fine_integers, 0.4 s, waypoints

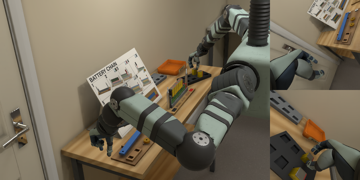R 504 -633 862, 0 -2 -100, 89 -45 1, 30, tips 13 18 104, 20 60 106, 5 61 105, -8 34 55. L 413 418 994, 0 0 -100, -94 35 1, 16, tips 13 -19 105, 13 -60 105, 5 -36 62, -9 -34 55. Base. Camera -142 1116 1623, 47 -77 -43, -87 -49 -7
50409,-63259,86163,26614,16391,-182,2990,1261,1799,10428,2012,6046,10563,546,6051,10532,-827,3393,5525,41267,41790,99361,17897,-25792,-85,1621,1319,-1920,10491,1281,-5963,10532,481,-3638,6242,-856,-3389,5503,0,0,0

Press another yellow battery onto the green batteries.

50396,-63282,84526,26620,16558,-197,2122,1261,2299,10428,2012,5446,10563,546,5551,10532,-829,3392,5535,41276,41749,99372,18047,-25834,-187,1660,1309,-1931,10491,1298,-5912,10543,569,-3653,6180,-856,-3353,5430,-1,-2,-2
